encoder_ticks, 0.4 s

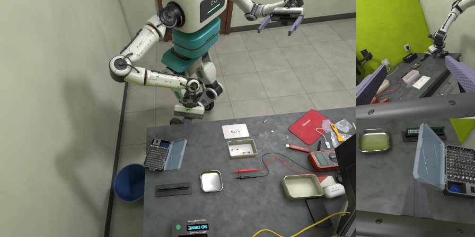R joints 50 83 -79 125 29 -85 -64, 384 -516 65, 31 -59 -74, -88 -47 0, 0. L joints 23 38 -7 109 -61 72 -66, 432 94 318, 7 -100 -7, -97 -5 -22, 128. Torso joints 331. Camera 689 -803 861, -43 37 -82, 74 66 -9
2612,2996,1147,3469,2372,1077,1323,0,2311,2480,1963,3291,1355,2862,1294,128,331

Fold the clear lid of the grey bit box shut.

2616,3116,1162,3544,2409,1118,1303,0,2311,2481,1963,3291,1355,2862,1294,128,331
